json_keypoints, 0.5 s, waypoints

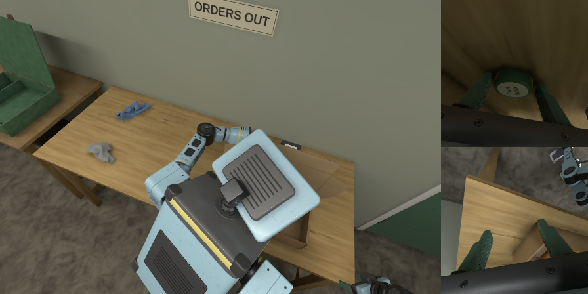R 336 -475 170, 17 30 -94, -86 50 0, 70. L 587 52 17, -4 -50 -87, 100 -7 -1, 68. Base. Camera -106 -148 1071, 46 39 -79, 71 -71 6
{"right": {"points": [315.8, -511.0, 282.9, 375.1, -498.2, 170.0, 297.3, -452.8, 170.3]}, "left": {"points": [592.4, 111.4, 121.2, 631.4, 48.6, 16.9, 543.4, 54.8, 17.5]}, "base": [0.0, 0.0, 0.000]}

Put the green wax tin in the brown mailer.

{"left": {"points": [592.1, 111.2, 121.4, 627.2, 48.8, 17.1, 547.2, 54.4, 17.6]}, "base": [0.0, -0.3, 0.000]}
